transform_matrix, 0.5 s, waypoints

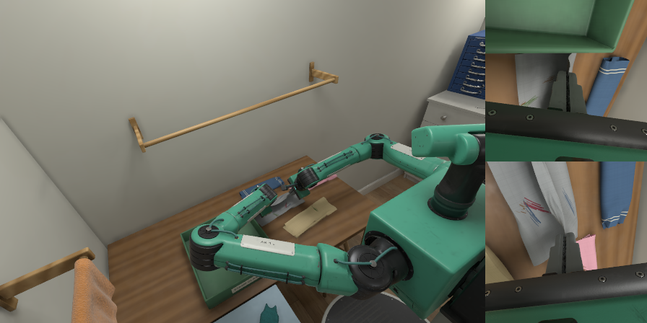R 609 68 850, 53 0 -85, 85 0 53, 2. L 609 270 854, 49 0 -87, 87 0 49, 2. Base. Camera -104 595 1730, 74 -30 -60, -46 -88 -13
right matrix: -0.001 0.846 0.533 0.609 1.000 -0.001 0.004 0.068 0.004 0.533 -0.846 0.850; gripper: 0.002
left matrix: 0.005 0.870 0.493 0.609 1.000 -0.004 -0.002 0.270 0.000 0.493 -0.870 0.854; gripper: 0.002
base: 0.000 0.000 0.000

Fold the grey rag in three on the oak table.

right matrix: -0.001 0.779 0.627 0.586 1.000 -0.001 0.004 0.068 0.004 0.627 -0.779 0.826; gripper: 0.003
left matrix: 0.004 0.797 0.604 0.584 1.000 -0.003 -0.002 0.271 0.000 0.604 -0.797 0.834; gripper: 0.003
